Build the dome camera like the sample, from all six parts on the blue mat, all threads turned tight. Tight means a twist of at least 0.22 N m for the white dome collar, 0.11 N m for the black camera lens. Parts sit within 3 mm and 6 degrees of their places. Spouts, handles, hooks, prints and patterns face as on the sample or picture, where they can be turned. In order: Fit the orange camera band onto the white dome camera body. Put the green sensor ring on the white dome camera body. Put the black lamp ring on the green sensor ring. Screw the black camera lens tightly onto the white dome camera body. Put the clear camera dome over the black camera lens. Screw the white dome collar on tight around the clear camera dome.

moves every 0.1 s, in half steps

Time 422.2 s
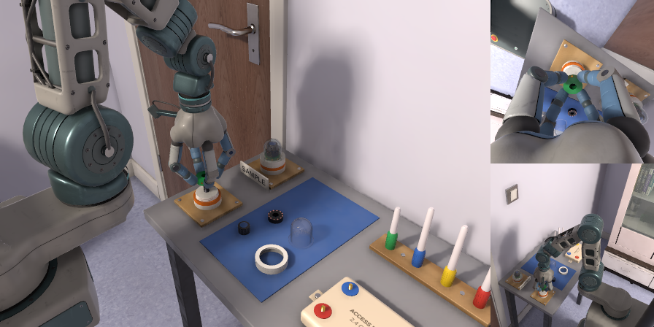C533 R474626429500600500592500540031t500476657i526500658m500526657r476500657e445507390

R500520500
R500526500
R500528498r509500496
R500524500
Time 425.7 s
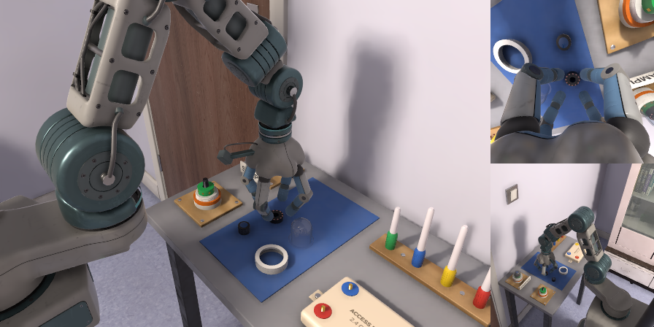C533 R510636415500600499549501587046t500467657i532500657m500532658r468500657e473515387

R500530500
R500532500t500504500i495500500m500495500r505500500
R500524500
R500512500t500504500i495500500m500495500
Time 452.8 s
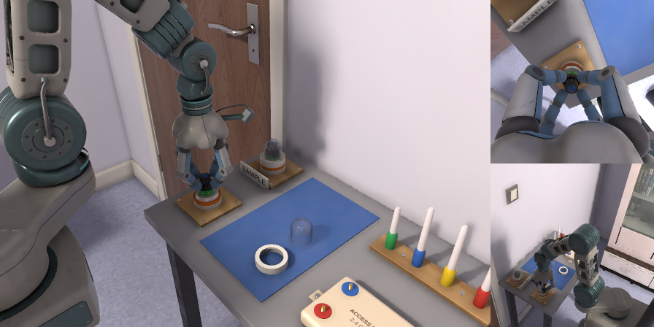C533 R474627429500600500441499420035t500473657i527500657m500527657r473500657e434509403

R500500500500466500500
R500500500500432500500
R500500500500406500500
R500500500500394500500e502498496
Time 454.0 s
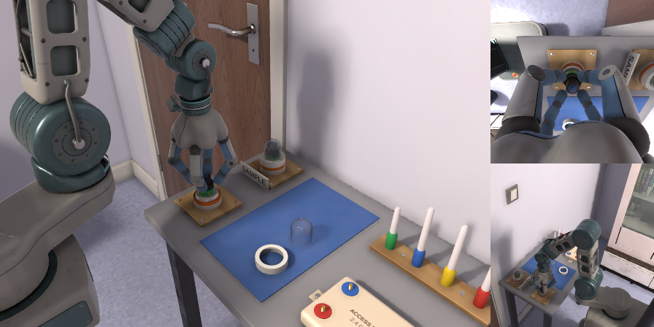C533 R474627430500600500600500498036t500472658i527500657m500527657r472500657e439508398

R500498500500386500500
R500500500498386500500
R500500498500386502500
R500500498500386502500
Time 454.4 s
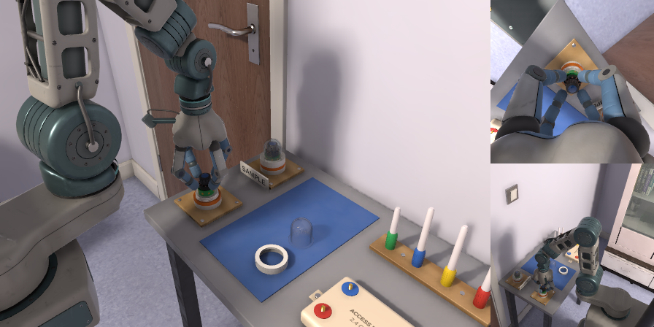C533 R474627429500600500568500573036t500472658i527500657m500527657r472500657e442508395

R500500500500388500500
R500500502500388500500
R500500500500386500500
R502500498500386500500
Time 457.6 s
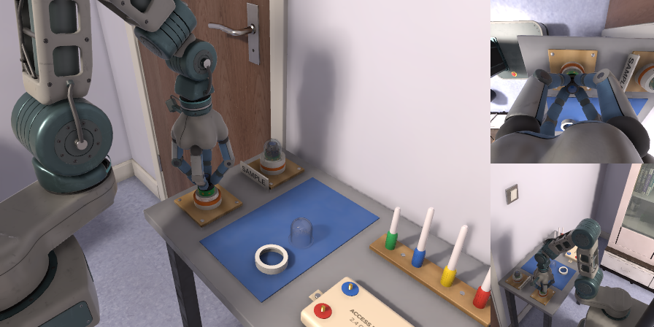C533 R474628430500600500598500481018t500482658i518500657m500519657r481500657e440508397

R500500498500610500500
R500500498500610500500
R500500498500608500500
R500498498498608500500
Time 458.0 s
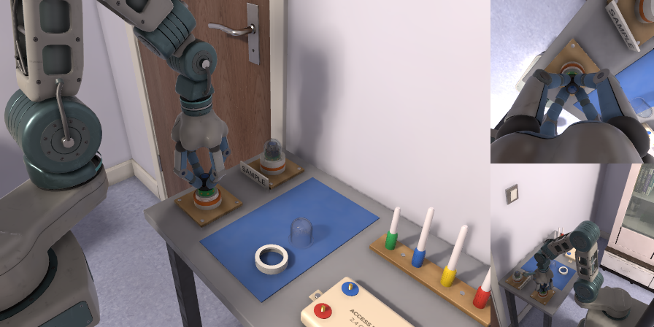C533 R474628430499600500555500417018t500482658i518500657m500519657r481500657e437508400

R500498496498610500500
R500500496500606500500
R500498496500588498500
R500500498498566500500
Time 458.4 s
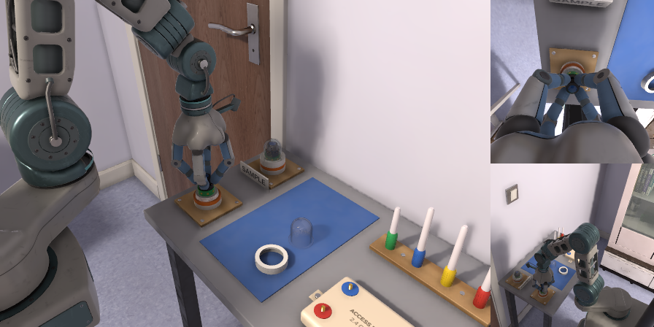C533 R474628430500600500490500400018t500482658i519500657m500519657r481500657e435508402

R500500496498538500500r516500492
R500500496500514500500
hold
hold
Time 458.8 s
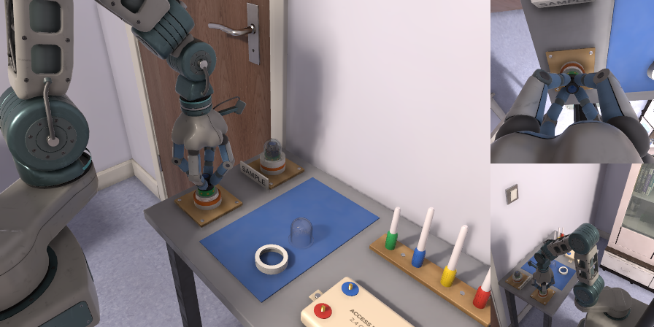C533 R474628430500600500480500402018t500482658i518500657m500519657r481500657e434509402

R500498498500514500500
R500498498500530500500
R500500498500548500500
R500498498498558500500
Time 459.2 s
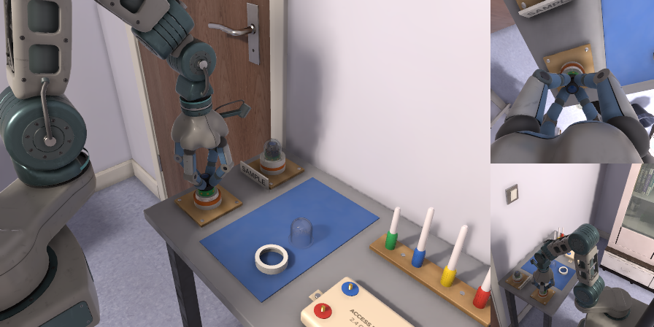C533 R474628430500600500456500410018t500482658i518500657m500519657r481500657e434509403

R500498498498552500500
R498500498500540500500e489504509
R498500498500524500500
R498500498
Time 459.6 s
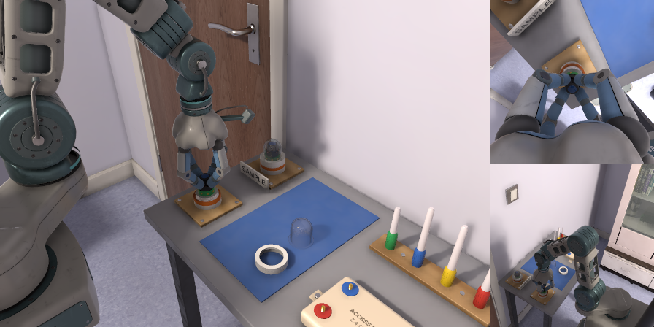C533 R474628430500600500436500423018t500482658i518500657m500519657r481500657e432509404

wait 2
Rt500509496i488500494m500488494r512500494
Rt500503499i496500498m500496498r504500498
Rt500499500i501500500m500501500r499500500
Rt500497500i503500500m500503500r497500500
Rt500495500i505500500m500505500r495500500
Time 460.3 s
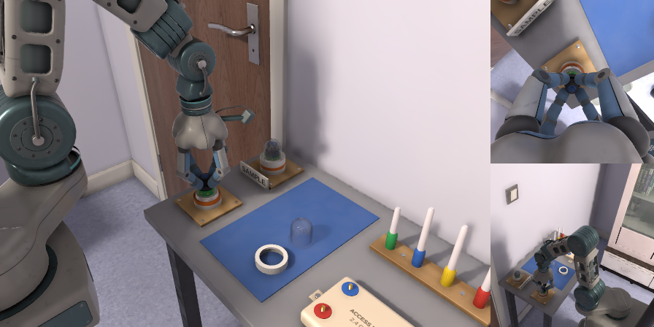C533 R474628430500600499436500423022t500480658i520500657m500521657r479500658e432509404

Rt500491499i509500500m500508500r492500500
Rt500492499i506500500m500505500r495500500
Rt500496500
hold
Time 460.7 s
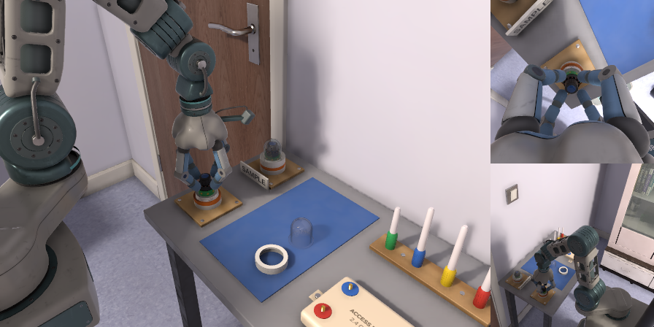C533 R474628429500600499436499423037t500471658i527500657m500527657r472500658e432509404

Rt500501500
R500500500500496500500i501500501
R500498500500476500500
R500498500500452500500
R500498500500422500500
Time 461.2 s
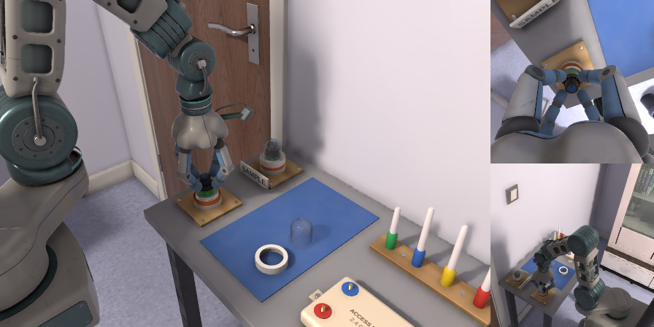C533 R474627429500600499450500413036t500472657i528500658m500527657r472500657e432509404

R500498500500400500500
R500498500500390502500
R500498500500388502500
R500498500500386500500
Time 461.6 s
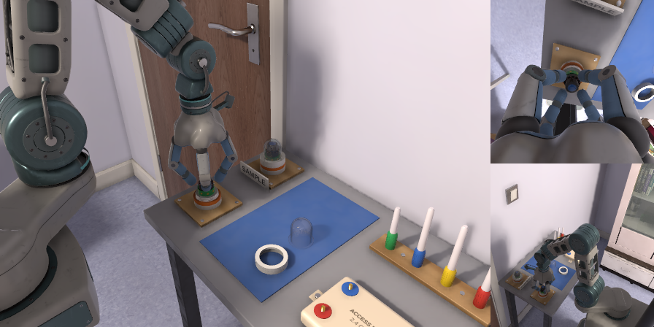C533 R474627430500600499524499403036t500472657i528500658m500527657r472500657e434508402

R500498500500386500500
R500498500500386502500
R500498500500388502500
R500498500500388500500
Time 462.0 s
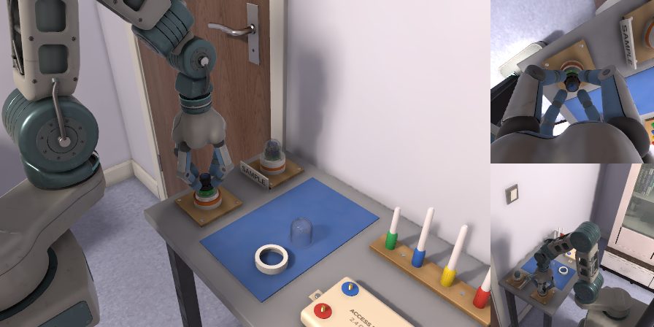C533 R474627430500600499588500453036t500472657i528500658m500527657r472500657e436508400

R500500500500386500500
R502500500500386502500
R500500500500388502500
R500500500500388500500
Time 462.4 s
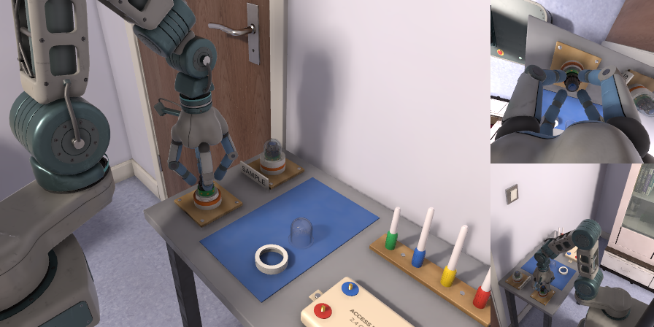C533 R474627430500600499594500533036t500472657i528500658m500527657r472500657e439507397

R500500500500390500500t500505500i494500500m500496501r505500500
R502500500500410502500
R500500500500434502500t500505500i494500499m500496500r505500500
R500500500500464500500t500505500i494500500m500494500r505500500
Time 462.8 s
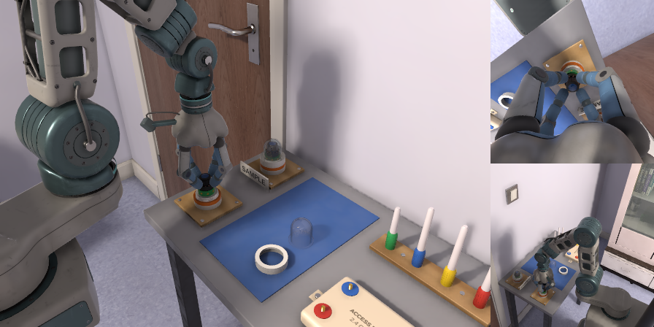C533 R474627430500600499554501584028t500477657i523500658m500524658r477500658e441507395

Rt500505500i494500500m500494500r505500500
Rt500505500i495500500m500495500r505500500
Rt500501500i498500499m500498499r501500499
R500500500500504500500t500504498i492500496m500492496r507500497
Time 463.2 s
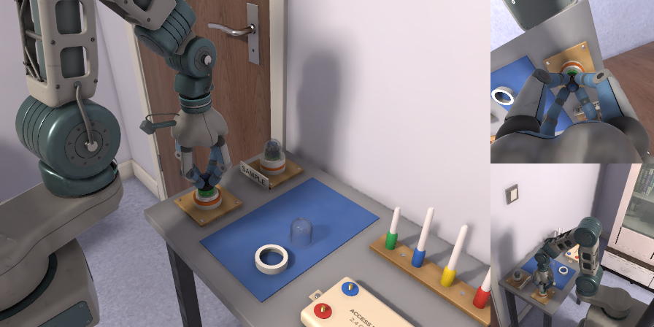C533 R474626430500600499550501587021t500480658i520500659m500520658r480500658e441507395

R500500500500520500500t500508495i485500492m500486492r513500493
R500500500500540500500t500511494i482500490m500482490r517500491
R500500500500566500500t500510495m500483491
R500498500500586500500t500508496i485500492m500485493r514500493
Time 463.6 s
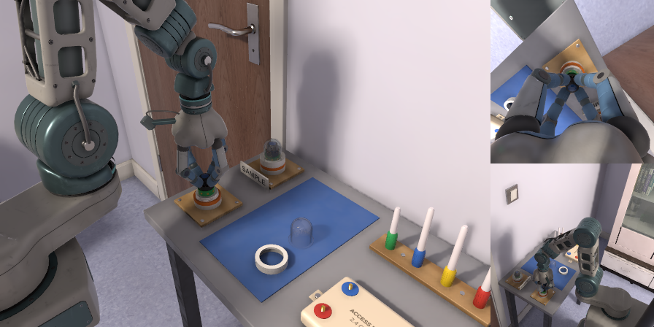C533 R474627430500600499571501570018t500482657i518500657m500519657r481500657e440507396

R500498498500594500500t500509496i483500492m500484492r516500492
R500498498500592498500
R500498498500578498500
R500500500500558500500i483500491
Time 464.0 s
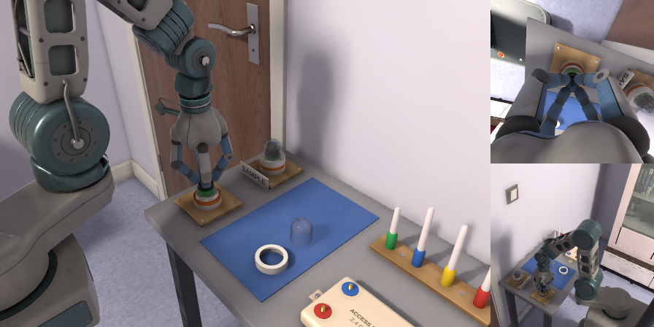C533 R474627430500600500599500515018t500482657i519500658m500519657r481500657e438507398

R502500500500532500500
R502500498500512500500
hold
hold
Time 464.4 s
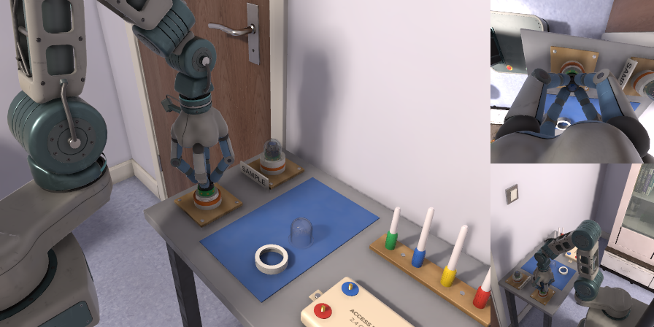C533 R474627430500600500600500501018t500481657i519500658m500519657r481500657e438508398

R500500500500524500500
R500500500500548500500
R500500498500576500500
R500500498500598500500
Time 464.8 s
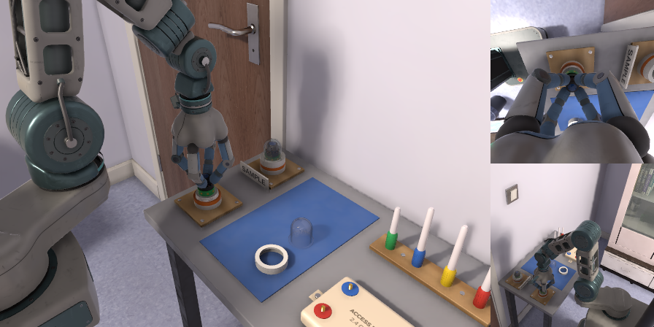C533 R474627430500600500595500470018t500481657i519500658m500519657r481500657e437508399

R502500498500610500500
R500500500498610500500
R500500500498610500500
R500500500500612498500
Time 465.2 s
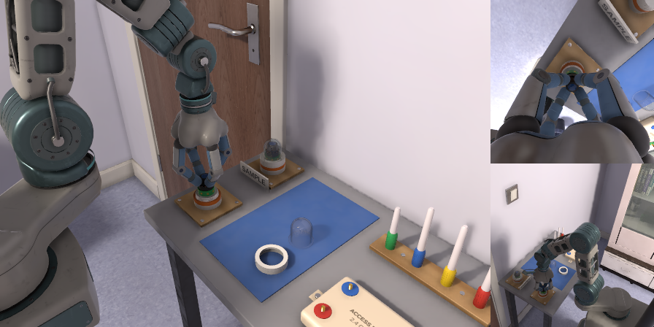C533 R474627430499600499546500411018t500481657i519500657m500518657r482500657e435508402

R500500498500612498500
R500500498500606500500
R502500500500588500500
R502500500500566500500
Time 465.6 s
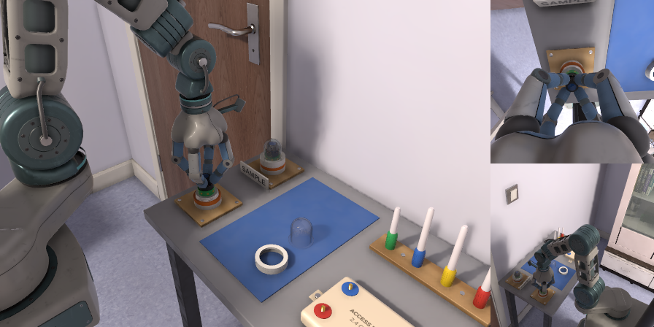C533 R474627430500600500475500403019t500481657i519500657m500518657r481500657e433509403

R502500500500536500500
R500500500500514500500
hold
Rt500511495m501486493
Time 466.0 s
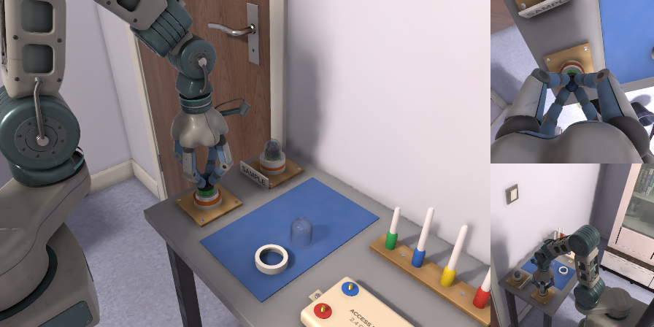C533 R474626430500600500460500408018t500481657i518500657m500518657r481500657e432509403

Rt500513493i480499489m501483491r518499490
R500500500500504500500t500517490i474499484m501476486r525499485
R500500500500510500500t500518490i473499483m501475485r526499484
R500500500500522500500i473499483m501475485r526499484
R500500500500534500500i473499483m501475485r526499484
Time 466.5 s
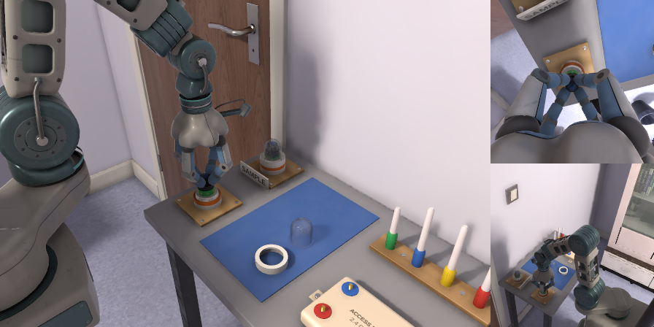C533 R474627430500600500454500411017t500481656i518500657m500518657r482500657e432509403

R500500500500542500500
R500500498500542500500
R500500498500528500500
hold
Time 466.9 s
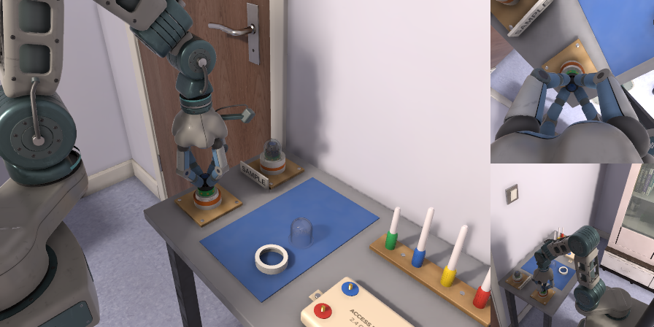C533 R474627430499600500434500425018t500481657i518500657m500518657r481500657e432509404

hold
Rt500513493i479499489m501481490r521499489
R500500500t500505498i493500497m500493497r507500497
Rt500499500i501500500m500501500r499500500
Rt500497500i503500500m500503500r497500500
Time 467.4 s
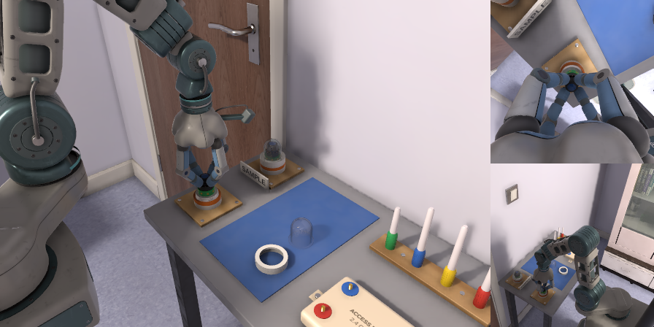C533 R474626429499600500433500426020t500480657i519500657m500519657r480500657e432509404

Rt500495500i505500500m500505500r495500500
Rt500486500i515500500m500515500r486500500
Rt500488500
Ri509500500m500510500r491500500
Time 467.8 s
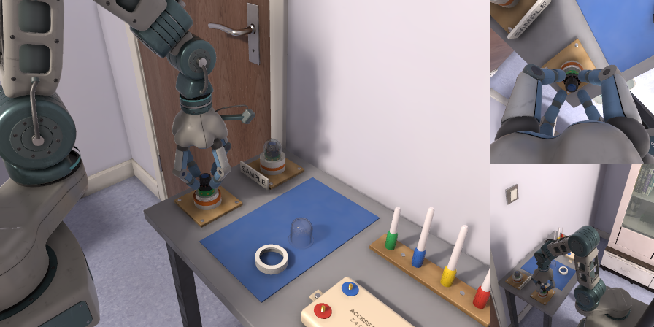C533 R474627429499600500432500426044t500468657i531500657m500530657r469500658e432509404

Rt500498500r497500500
Ri501500500m500501500
hold
hold
R500504500500488498500t500501500i497500499m500497499r504500499
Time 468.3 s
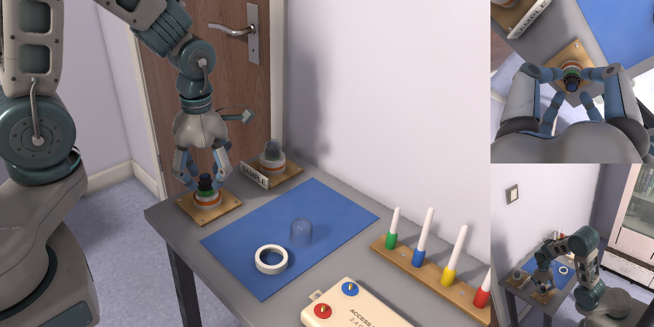C533 R474627430500600500433500426049t500466657i534500657m500534657r466500658e432509404

R500508500500474498500t500504499i492500498m500492498r508500498
R500514500500466500500t500501500i497500499m500498499r503500499
R500518500500462500500t500504499i493500498m500494498r506500498
R500520500500462500500t500499501i504500501m500504501r496500501
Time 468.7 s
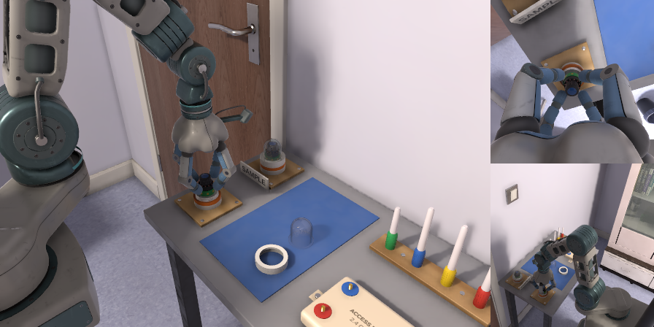C533 R474630430500600500454500411041t500469656i528500656m500529655r472500656e434510404

R500518500500462500500
R500514500500464500500m500504502
R500510500500468500500
R500504500500480500500
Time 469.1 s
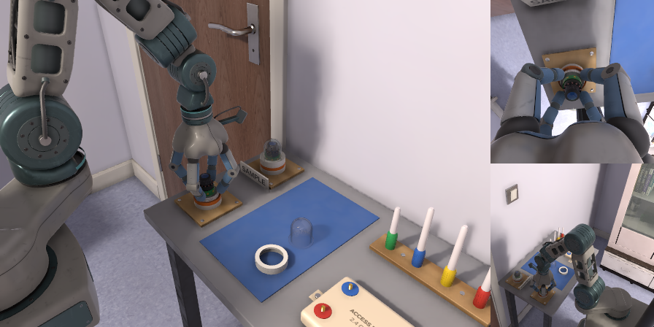C533 R474633430500600500477500403047t500467657i533500657m500533657r467500657e437510406

hold
hold
Rt500505500i496500500m500495500r504500500
hold
Rt500505500i496500500m500495500r504500500
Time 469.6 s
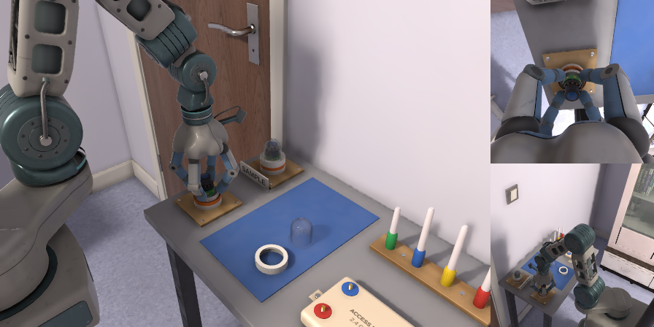C533 R474633430500600500478500402040t500471657i530500657m500530657r470500657e437510406

Rt500505500i496500500m500495500r504500500
Rt500505500i496500500m500495500r504500500
Rt500503500i496500500m500495500r504500500
Rt500500499i496500500m500500499r499500500
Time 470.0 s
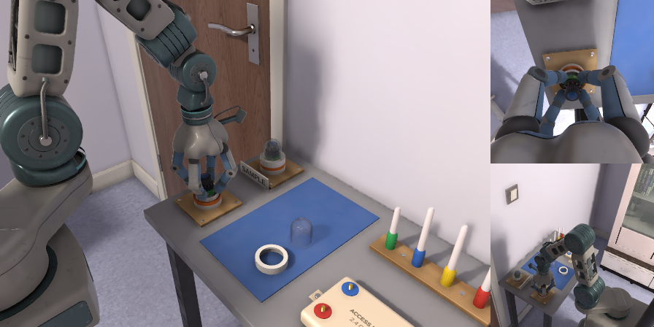C533 R474633430500600500478500402034t500474658i526500658m500527658r473500658e437510406

Rt500502499i499500500m500498499r501500500
Rt500506498i495500498m500492497r506500498
Rt500509497i491500496m500487495r512500495
R500500498500502500500m500488496r511500496
R500500498500514500500r510500496
R500500500500528500500
R500500500500540500500t500508497i491500496m500488495r511500496
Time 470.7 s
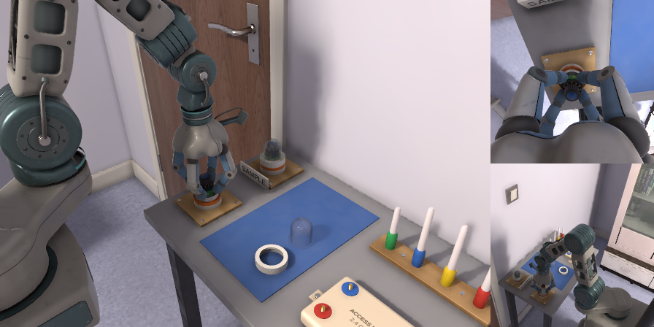C533 R474633430500600500468500405031t500475658i525500657m500525658r474500657e437510406

R500500500500544500500t500509496i490500495m500487494r512500495
R502500500500542500500t500510496i488500495m500485494r513500495
R502500500500536500500
R500500500500522500500
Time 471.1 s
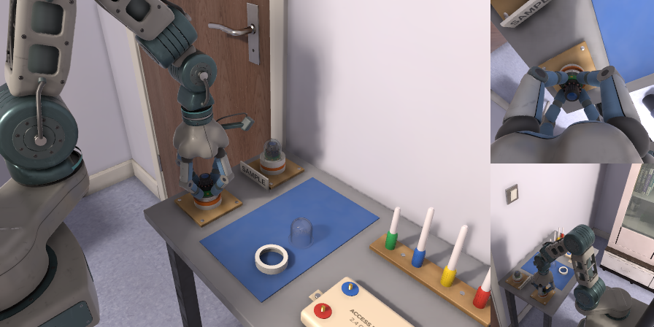C533 R474633430500600500443500418030t500476657i524500656m500525658r475500657e436511406

Rr513500494
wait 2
Rt500505499i494500498m500492497r506500498
Rt500499500i499500500m500501500r500500501
Rt500498500i502500500m500502500r498500500
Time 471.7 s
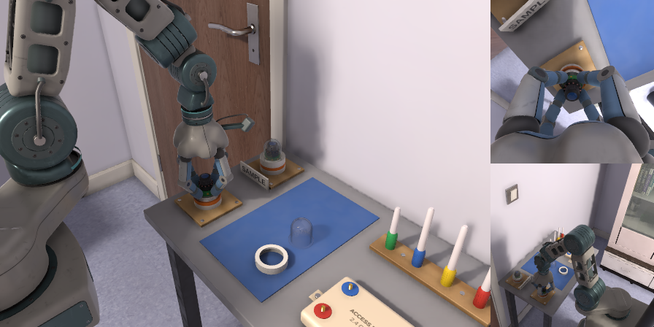C533 R474633430500600500440500420032t500475658i525500657m500526658r474500658e436511406

R500500498t500496500i504500500m500504500r496500500
Rt500495499i506500499m500505499r495500499
Rt500495499i505500500
Rt500497500i502500501m500502500r498500500
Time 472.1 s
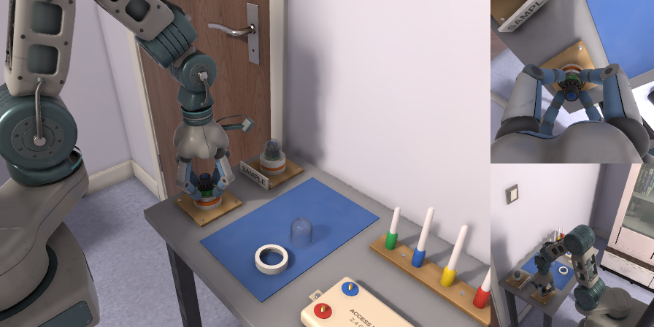C533 R474633429500600500440500420043t500469657i531500657m500531657r469500657e436511406

Ri501500501
R500496500
R500490500
R500482500
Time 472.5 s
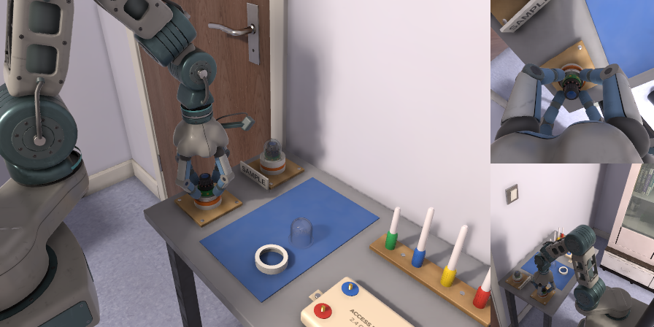C533 R474631429500600500440500420043t500469657i531500657m500531658r469500657e435510406

R500476500
R500476500t500505500i495500500m500494500r505500500
R500482500
R502488502t500505500i495500500m500494500r505500500
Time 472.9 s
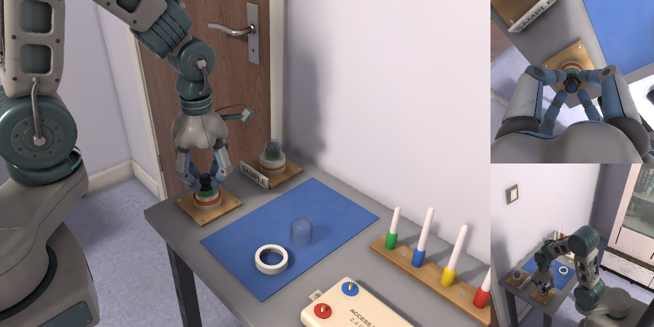C533 R474627429500600500440500420035t500473657i527500657m500526658r473500657e432509404

Rt500503499i496500499m500495498r504500499
Rt500508497i487500495m500487495r512500495
Rt500503499i496500498m500495498r504500498
Rt500506498i490500496m500490496r510500496
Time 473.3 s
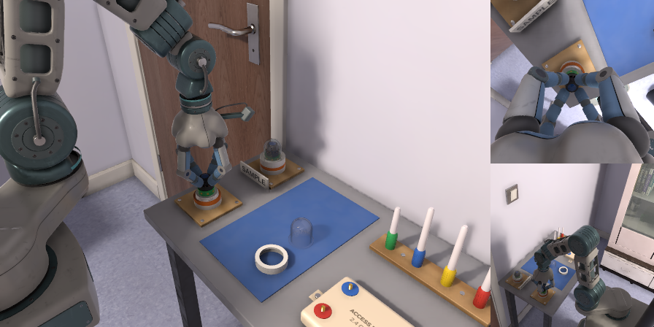C533 R474627430500600500440500420022t500479656i520500655m500520656r479500655e432509404

Rt500511495i483500491m500481490r518500491
Rt500517490i474500484m500473483r526500484
Rt500515492r525500485
R500498500500490500500i476500485
R500498500500472500500
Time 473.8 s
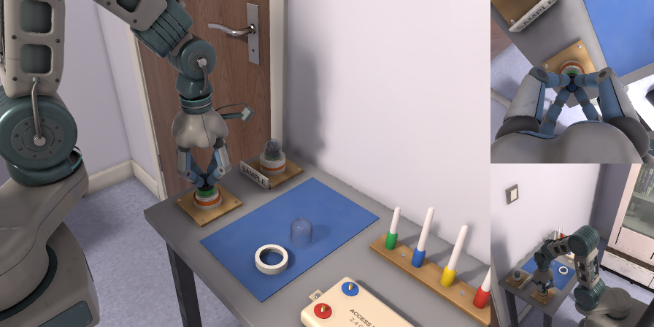C533 R474627430500600500442499419018t500481654i518500654m500518655r481500655e432509404

R500498500500448500500
R500498500500424500500
R500498500500408500500
R500498500500404500500
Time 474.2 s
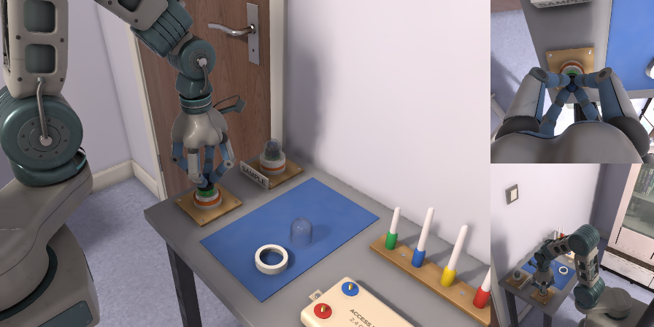C533 R474627430500600499488499401018t500481654i518500654m500518655r481500654e433509403

R500498500500404500500
R500498500500404500500
R500498500500404500500
R500498500500404502500
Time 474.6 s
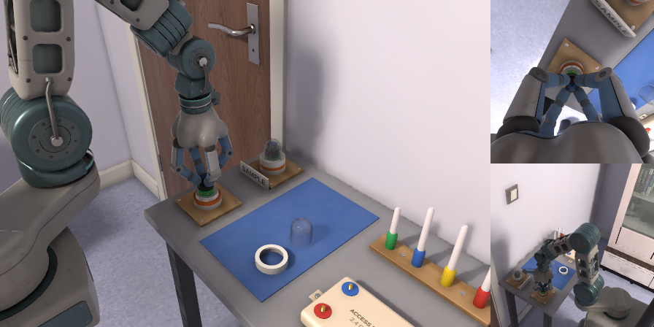C533 R474627430501600499554499416018t500481654i518500654m500518655r481500654e434508401

R500498498500414502500
R500498498500432500500
R500498498500458500500t500507496i487500493m500487493r513500493
R500498498500482500500t500501500i499500500m500501500r499500500
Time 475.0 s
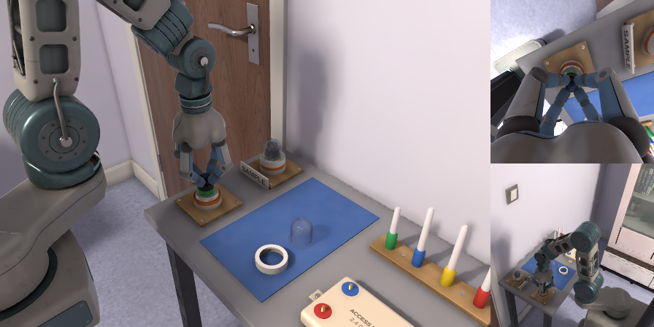C533 R474627430500600499588499452018t500481655i518500654m500518655r481500654e436508400

Rt500498500i502500500m500502500r498500500
Rt500496500i504500500m500504500r496500500
Rt500492501i508500501m500509501r492500501
R500500500t500490502i511500502m500511502r491500502
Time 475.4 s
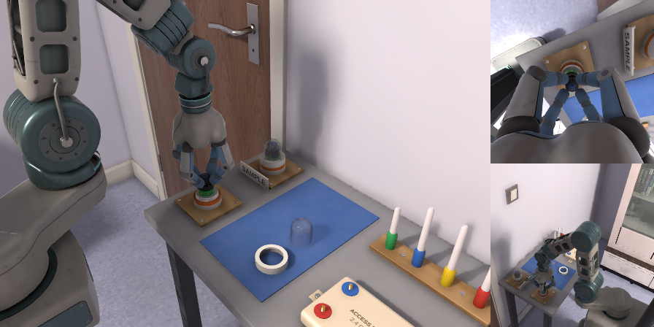C533 R474626429500600499589499454028t500476655i523500655m500523655r477500655e436508400

Rr492500502
hold
R500504500t500498501m500503501r497500501
R500510500r498500501
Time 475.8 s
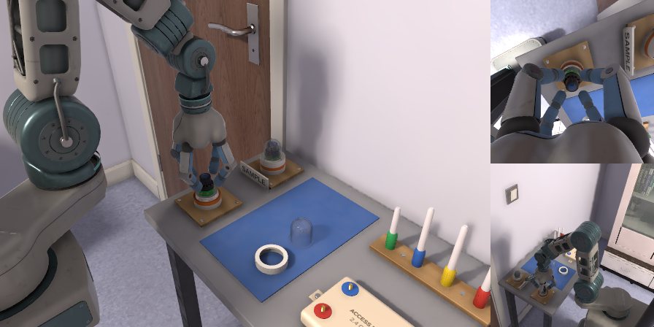C533 R474627429500600499589499454044t500468657i531500657m500531657r469500657e436508400

R500518500
R500524500
R500524500r499500500
R500518500
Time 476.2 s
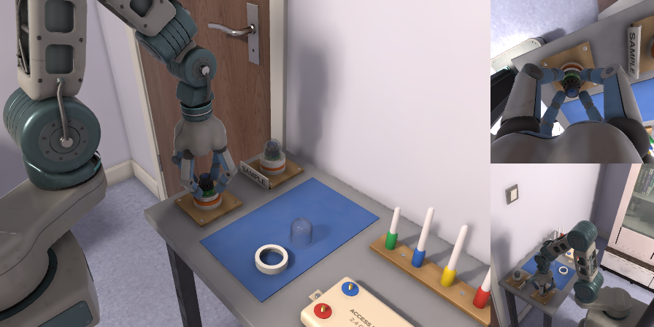C533 R474631430500600499589500454045t500468658i532500657m500532658r468500658e439509402

R500510500
hold
hold
hold
Rt500505500i496500501m500495500r505500500
